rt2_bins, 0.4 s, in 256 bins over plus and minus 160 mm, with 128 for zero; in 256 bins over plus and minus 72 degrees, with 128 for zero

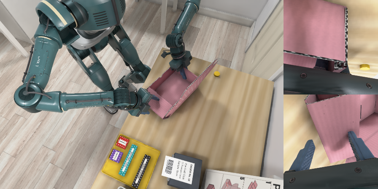R 493 -153 84, 24 52 -82, 2 84 54, 65. L 497 111 24, 49 -2 -87, 4 100 0, 9. Base. Camera 723 -426 865, -34 32 -88, 74 67 -4

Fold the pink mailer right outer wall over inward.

0 128 155 129 134 119 122 135 128 128 128 128 128 128 238 128 128 128
